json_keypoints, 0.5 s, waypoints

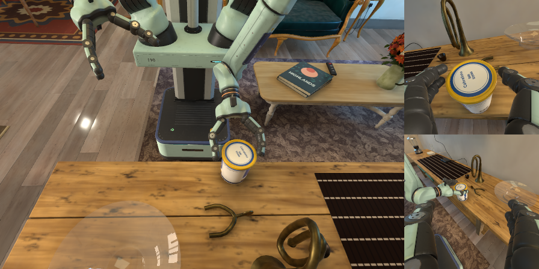R 485 -162 355, 57 64 -52, 71 -70 -10, 152, tips 0 -92 177, 15 90 178, -15 90 178. L 652 165 133, 91 11 -40, 7 -99 -11, 115, tips 0 70 176, 15 -62 178, -15 -73 178. Camera 994 43 653, -62 1 -79, -1 100 2
{"right": {"points": [417.3, -238.4, 417.6, 424.5, -101.0, 363.7, 546.0, -222.0, 347.0], "thumb": [0.0, -91.8, 176.7], "index": [15.2, 90.1, 178.2], "middle": [-15.2, 90.1, 178.2]}, "left": {"points": [543.3, 151.9, 181.0, 657.2, 97.8, 125.4, 647.5, 232.1, 139.9], "thumb": [0.0, 70.3, 176.5], "index": [15.2, -61.9, 178.2], "middle": [-15.2, -73.4, 177.6]}}

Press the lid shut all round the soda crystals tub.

{"right": {"points": [417.1, -238.3, 417.7, 424.3, -101.0, 363.8, 545.8, -221.9, 347.1]}, "left": {"points": [543.4, 151.9, 182.7, 657.3, 97.4, 127.0, 647.5, 232.6, 141.6], "thumb": [0.0, 70.7, 176.5], "index": [15.2, -68.0, 178.0], "middle": [-15.2, -69.3, 178.5]}}
